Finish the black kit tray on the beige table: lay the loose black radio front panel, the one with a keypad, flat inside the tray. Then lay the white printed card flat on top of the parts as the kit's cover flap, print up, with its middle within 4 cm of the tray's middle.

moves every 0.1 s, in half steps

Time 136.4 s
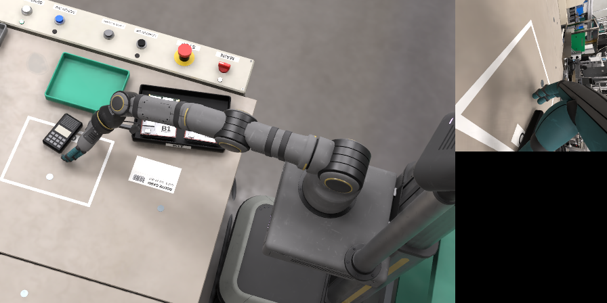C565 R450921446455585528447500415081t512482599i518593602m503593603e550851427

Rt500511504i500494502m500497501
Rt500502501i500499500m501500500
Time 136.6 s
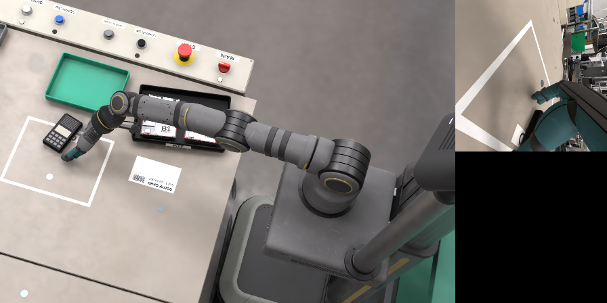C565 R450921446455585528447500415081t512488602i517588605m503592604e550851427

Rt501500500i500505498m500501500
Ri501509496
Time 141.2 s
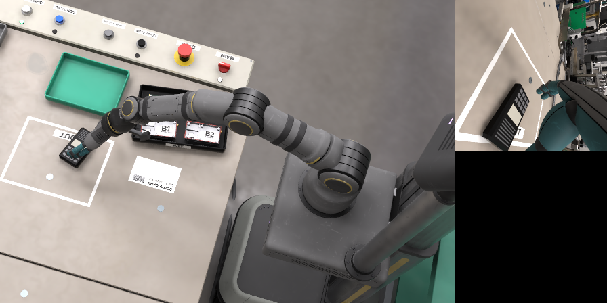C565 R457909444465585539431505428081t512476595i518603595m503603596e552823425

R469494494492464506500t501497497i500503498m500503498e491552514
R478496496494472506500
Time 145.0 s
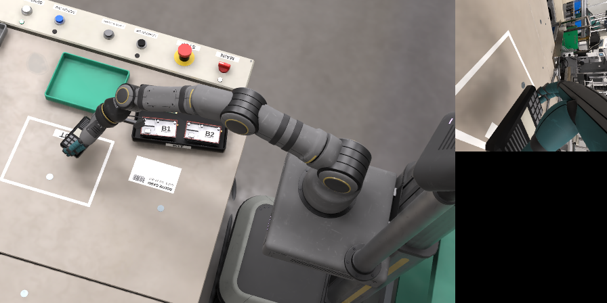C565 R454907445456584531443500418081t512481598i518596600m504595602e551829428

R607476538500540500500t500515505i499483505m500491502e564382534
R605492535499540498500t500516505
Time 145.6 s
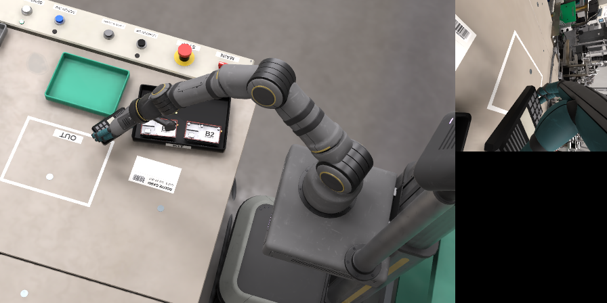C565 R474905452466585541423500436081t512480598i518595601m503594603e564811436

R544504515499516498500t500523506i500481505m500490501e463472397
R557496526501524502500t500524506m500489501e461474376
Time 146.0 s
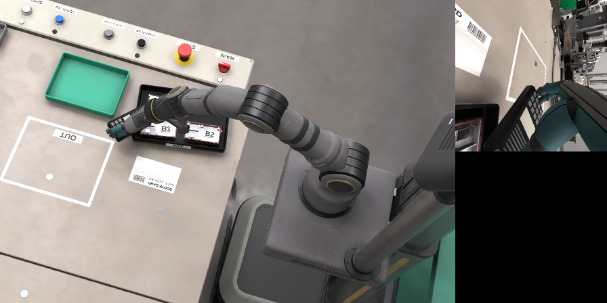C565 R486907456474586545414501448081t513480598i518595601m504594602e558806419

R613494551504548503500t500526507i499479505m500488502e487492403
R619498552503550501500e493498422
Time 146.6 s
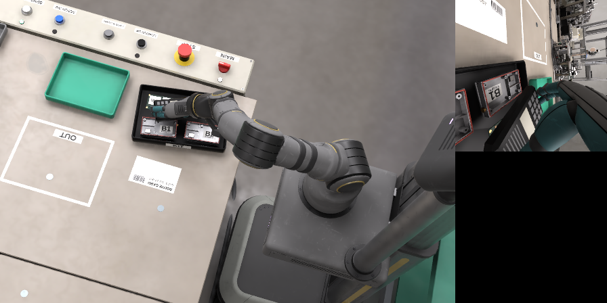C565 R513907468491585552401500484081t512479598i518594601m504593603e555808399

R612506544499544498500e479546448
R593504539500538500500e481548460
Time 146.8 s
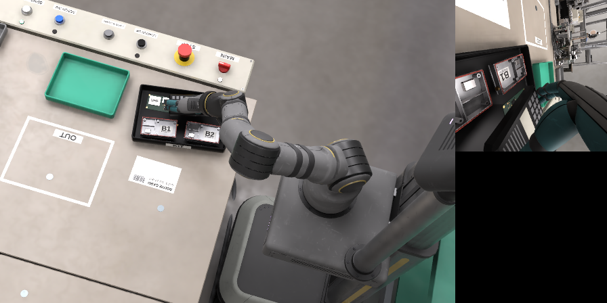C565 R525907472500585553400500500081t513479598i518594601m504593603e554811395

R571504530500528500500e483544468
R544502519502518499500t500526507i499481505e490532476
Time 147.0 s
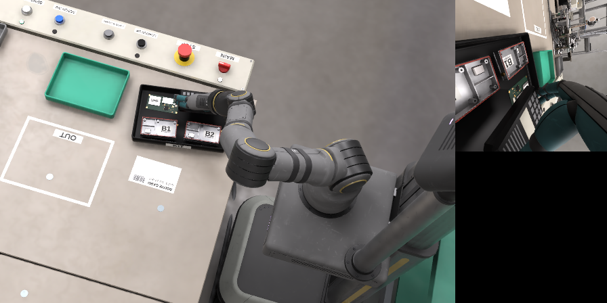C565 R531908475504585553400500507081t513479598i518594601m504593603e552815392

R524500510
hold
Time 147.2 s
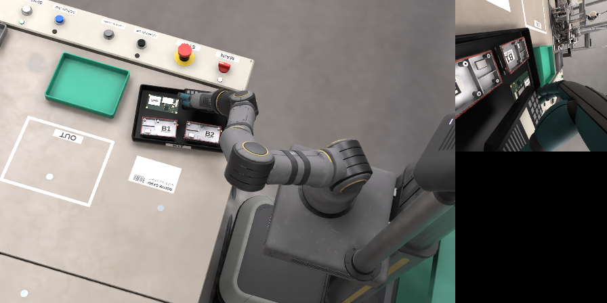C565 R533908475505585553400500510081t513479598i518594601m504593603e552817390

hold
hold
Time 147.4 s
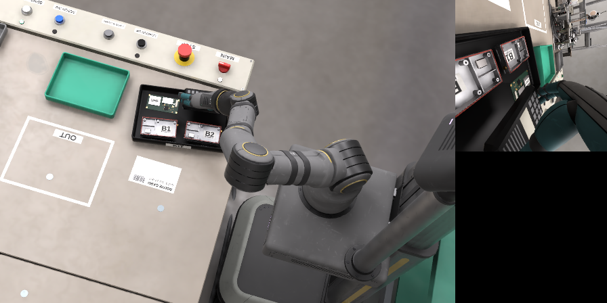C565 R533907476505585553400500510081t513479598i518594601m504593603e552817390

R502520499500502500500e490530494
R502538499e482556483
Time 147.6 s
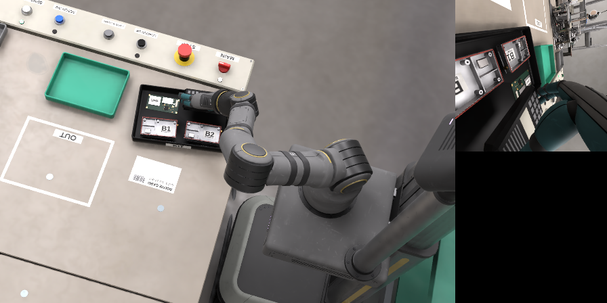C565 R533909476506585553401500510081t513479598i518594601m504593603e551818390

R502552499e478578480
R500552500e482582483
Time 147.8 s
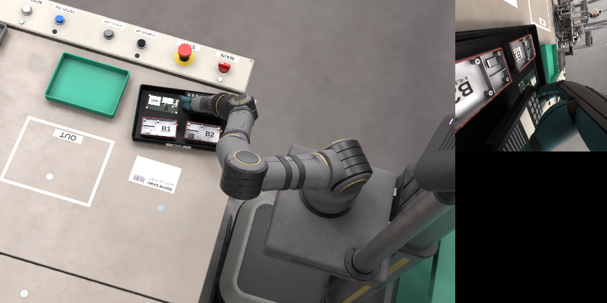C565 R533912475506585553401500511081t513479598i518594601m504593603e550824388

R502548499e487568489
R502542499
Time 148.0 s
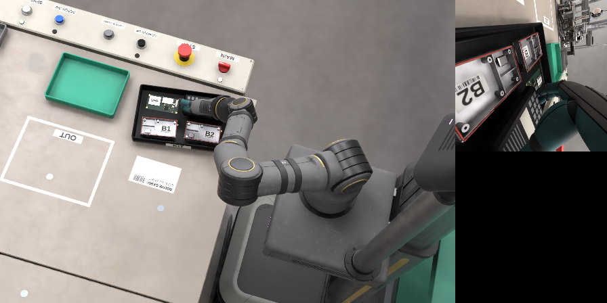C565 R533916475506585553401500511081t513479598i518594601m504593603e548830387

R502528499t500525507i499482505
hold
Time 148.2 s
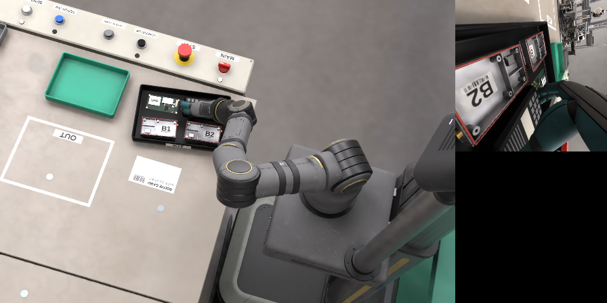C565 R533919475506585553401500511081t512479598i517594601m504593603e548833387

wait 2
R500500500i501482505
Rt501524507
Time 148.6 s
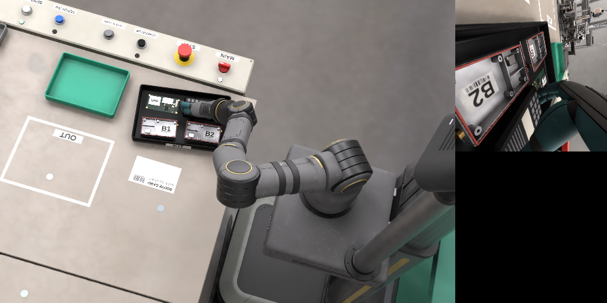C565 R533920475506585553401500511081t512480598i517595601m503593603e548834387

hold
hold
hold
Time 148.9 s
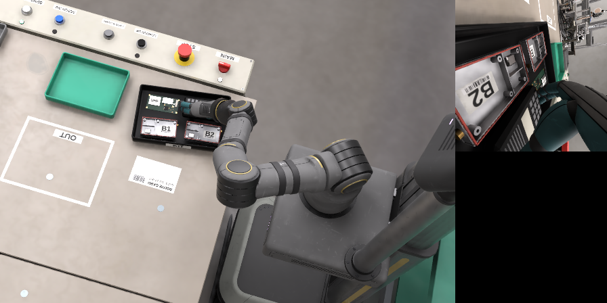C565 R533919475506585553401500511081t512479598i517594601m504593603e548833387

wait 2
R500500500
Rt500524507i500484505m500489502
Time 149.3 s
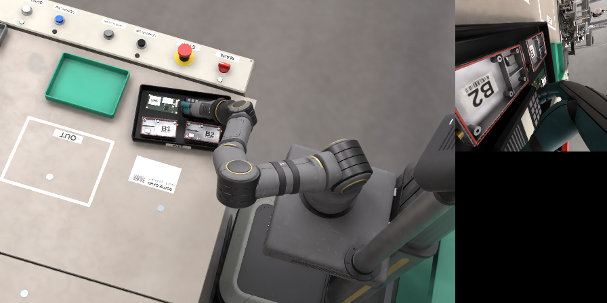C565 R533919475506585553401500511081t512479598i517594601m504593603e548833387

R500500500500500500500t499512505i500492503m500495501
Rt500499500i500500501m500500499
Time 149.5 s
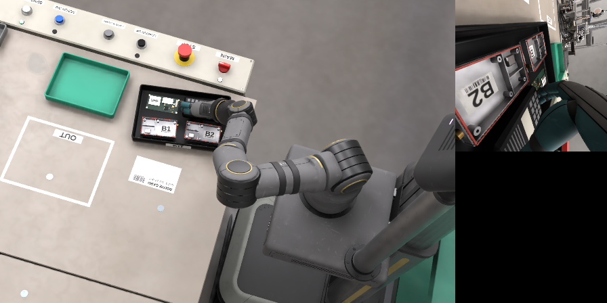C565 R533919475506585553401500511081t512479598i517595601m503594603e548833387

Rt500499499i500501499m500501499
Rt500499499i500501499m500502499
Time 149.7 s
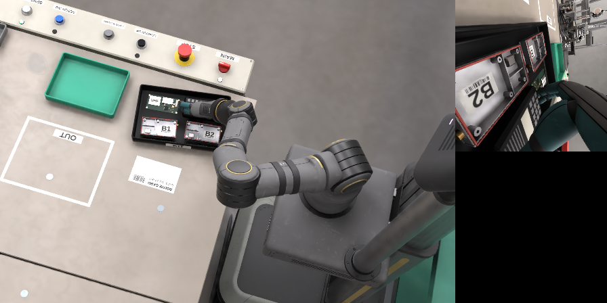C565 R533919475505585553401500511081t512477598i517597600m503594602e548833387

Rt500499499i500501499m500502499
Rt500498498i500502498m500503498
Rt500498497i500502498
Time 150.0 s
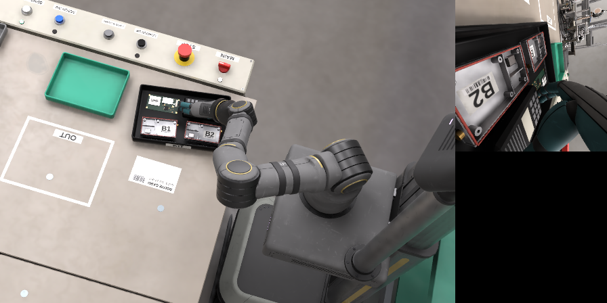C565 R533919475506585553401500511081t512476596i517598599m503596601e548833387

Rt500498498
R499488503t500501500m500503498
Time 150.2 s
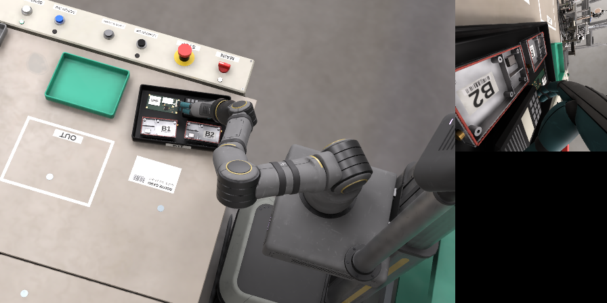C565 R533919475506585553401500511081t512474594i517599598m503598600e548833387

R499470503t500502502
R499448503i500501500
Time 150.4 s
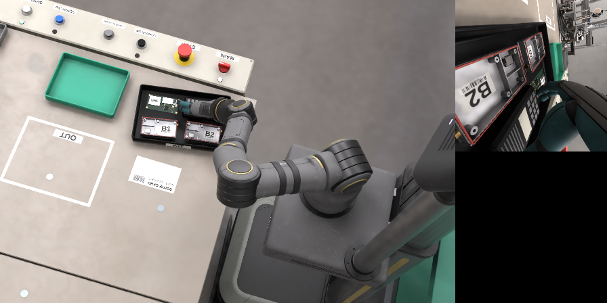C565 R533918475505585553401500511081t512476595i517600597m503600599e548832387

R501432502t501501501i501502499m500502499
R493424490500508504500
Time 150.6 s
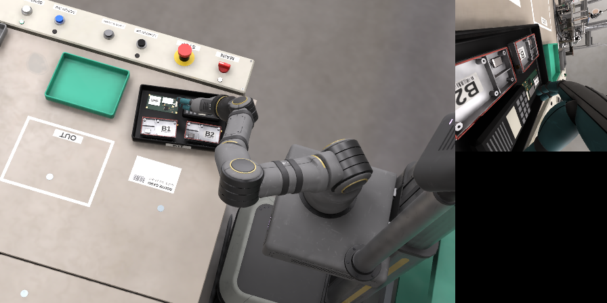C565 R533913475505585553401500511081t512477596i517601597m503601598e549828386

R481424474500520513500t500500499m500502499
R466440450502536524500t500499499i500502499m500502499e547472409
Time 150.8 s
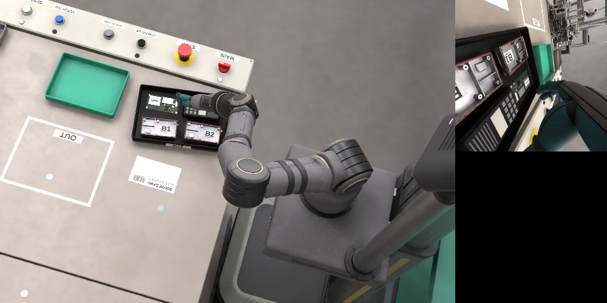C565 R532906474505585553401497515081t513477596i518601596m503602598e552823383

R457466432502548533500i500501499m500501499e556532371
R449490421501556540500t500497498i500503498m500502498e568596343
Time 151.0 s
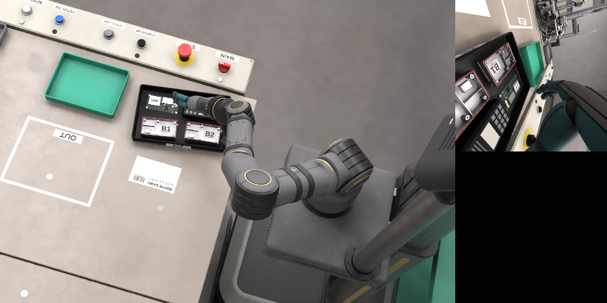C565 R530903470505585552403492523081t513477596i518602596m503603597e556822374

R444500416503560544500t500498499i500501500m500500499e584614351
R441502416504562546500t500497498i500503498m500503498e588590380
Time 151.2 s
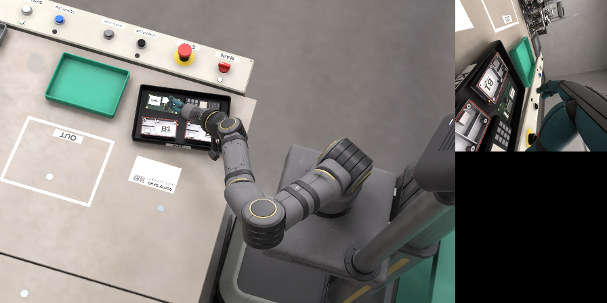C565 R524903462504586551412479542081t513474594i518604595m503604596e562831361

R441502416505562547500t500499499i500500499m500501500
R443504415502562546500t500497497i500503497m500504497
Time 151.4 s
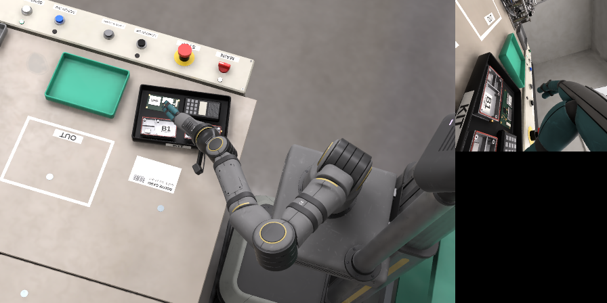C565 R521903457503586552421470553081t513473594i518605595m503605596e569837353

R443504415502562546500t500499498i500501499m500501499
R443506415503562544500t500497497i500504497m500504497
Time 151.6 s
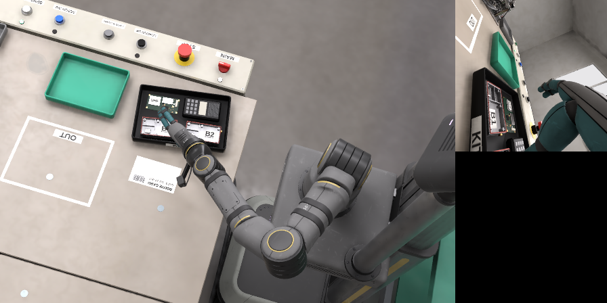C565 R515903448500586552440458569081t513472592i518606593m503607594e573837350

R444506416503562544500t500499499i500502499m500501499
R450504423503556539500t500498498i500503497m500503497
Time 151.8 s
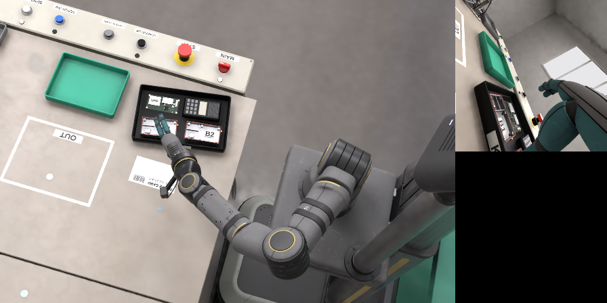C565 R511904442498585552454453575081t513471591i518607592m503608593e573836350

R457502432503550535500t500499499i500501499m500501499
R465502446501540527500t500498498i500502498m500502498
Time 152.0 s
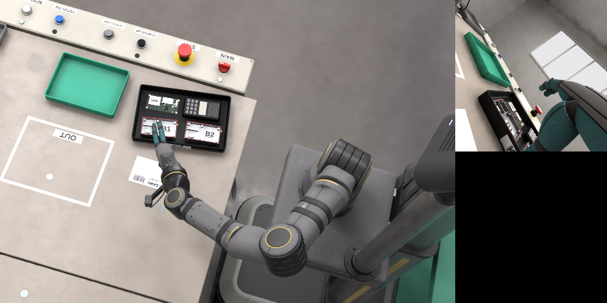C565 R506904434497584554476447582081t513470590i518609591m503609592e571835352

R474502460500530521500t500499499
R482500475500520513500
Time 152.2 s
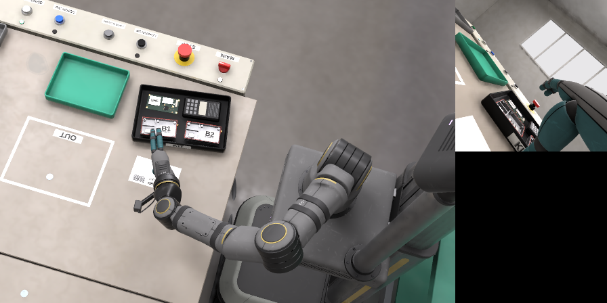C565 R504904430496584554488446583081t513469589i518610590m503610591e569835353

Rm500501500
R496500497
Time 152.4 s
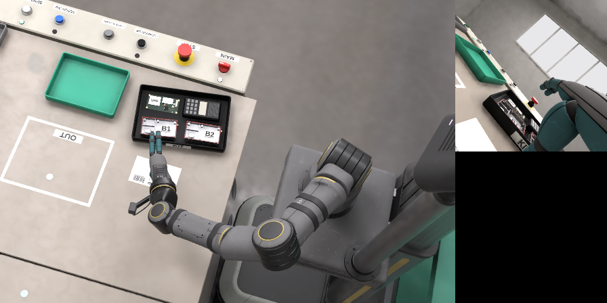C565 R503904429496584554493446584081t513469589i518610589m503610591e568835354

hold
hold
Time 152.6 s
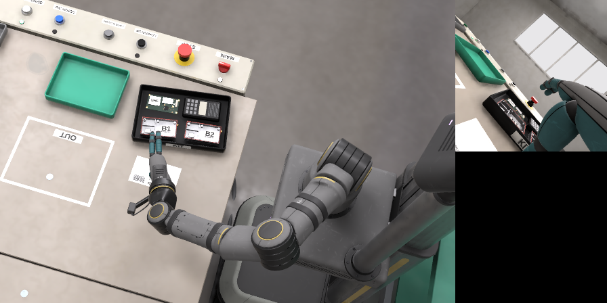C565 R503904429496584554494445584081t513469589i518610589m503611591e568835354

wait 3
R500498504
hold
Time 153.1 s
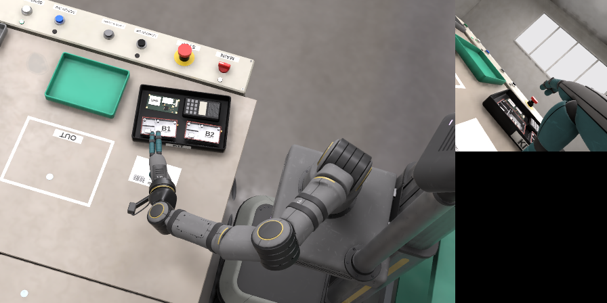C565 R503904429496584554494445584081t513469589i518610589m503611591e568835354

hold
hold
R500500504
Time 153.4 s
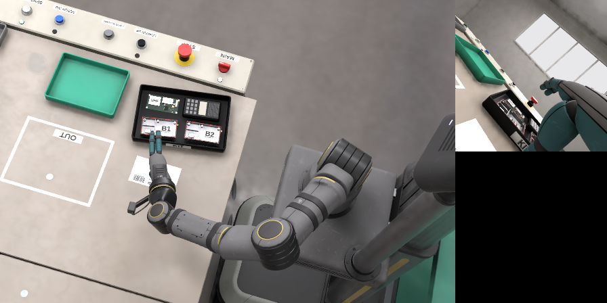C565 R503904429496584554494445584081t513469589i518610589m503611591e568835354

R500508521e487492514
R498516539e476494524
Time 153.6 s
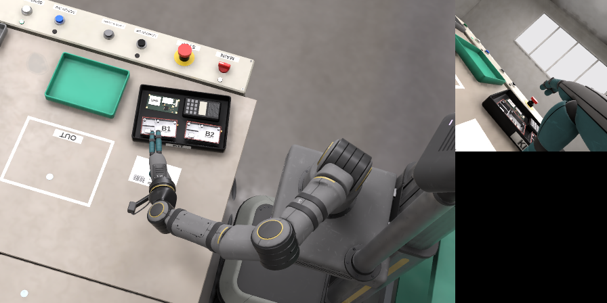C565 R503904430496584554494445584081t513469589i518610589m503611591e567835355

R496528561e463498538
R496536573e456508546
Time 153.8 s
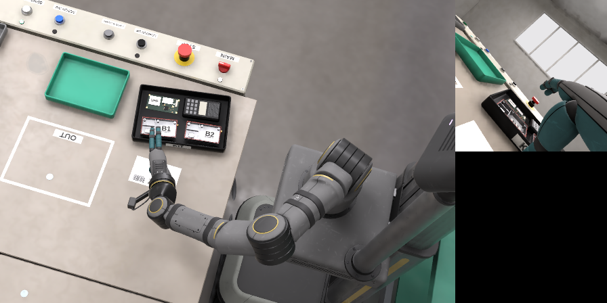C565 R502906434496584555494445583081t513469589i518610589m503611591e564835358

R495542564e457510548
R498542547e465512541
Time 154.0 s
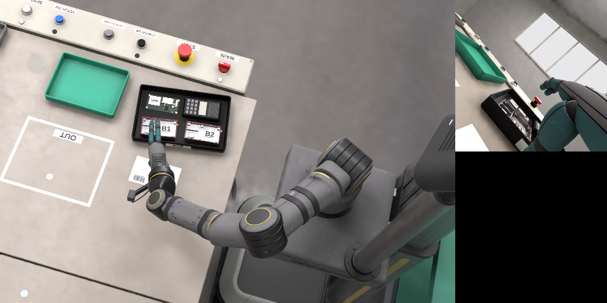C565 R502910440497584555494445583081t513469589i518610589m503611591e560835362

R500540525e477514528
R503536510e484512520
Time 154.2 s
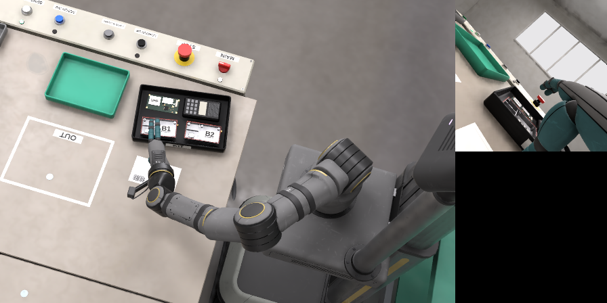C565 R502913442497584555494445584081t513469589i518610589m503611591e558837364

R517524498e497500504
R534512487e508480494
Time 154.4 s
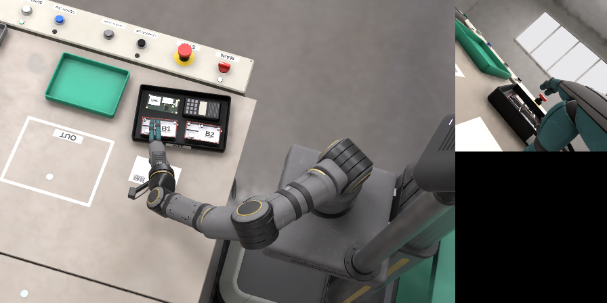C565 R502916443496584555494445583081t513469589i518610589m503611591e557837366

R556506477e517468484
R574504469e527462474
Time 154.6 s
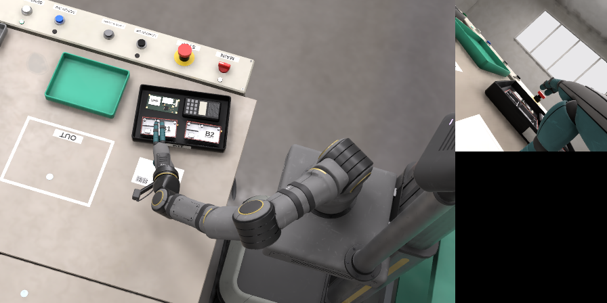C565 R506916441496584554494446584081t515469589i518610589m503611591e558834365

R588504462e538468461
R596504460t497499500e544474456
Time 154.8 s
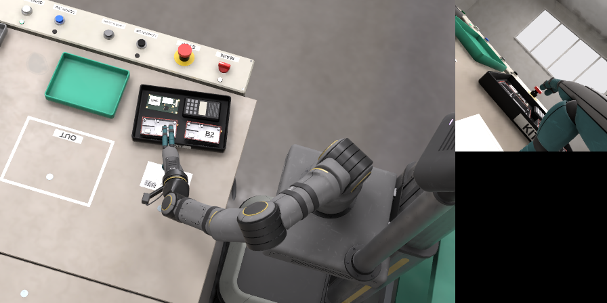C565 R512916438496584553494446584081t515469589i518610589m503611591e561831362

R600504458t496499500e552478452
R602504457e554482453
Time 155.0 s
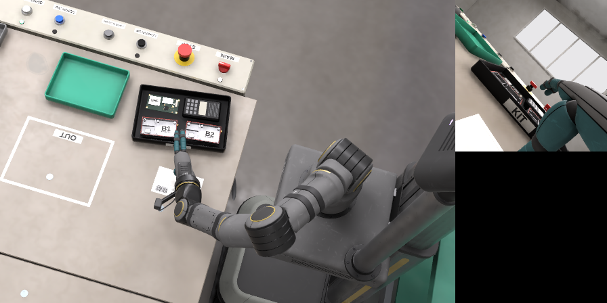C565 R518916435496584553494446584081t515469589i518610589m503611591e565828359

R602504457t494500499e557484454
R600504458
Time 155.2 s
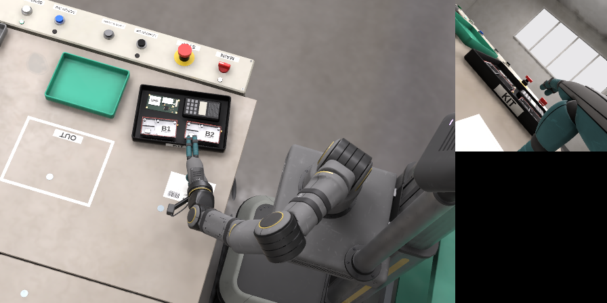C565 R526916432496585553494447584081t515469589i518610589m503611591e569826355

R594504464t494500499e546480471
R584504466t496499499e534478484
